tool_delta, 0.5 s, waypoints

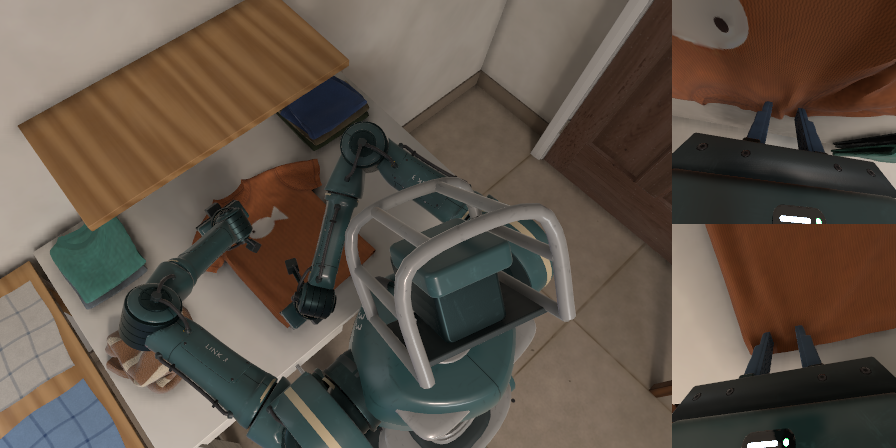R -73 1095 317, -20 95 22, 74 0 67, 32. L -295 1094 537, -42 79 45, -74 0 -68, 33. Base. Camera 1891, 1 90 43, 100 -1 0

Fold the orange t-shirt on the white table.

R499500503499499500496 L502501503500501500496
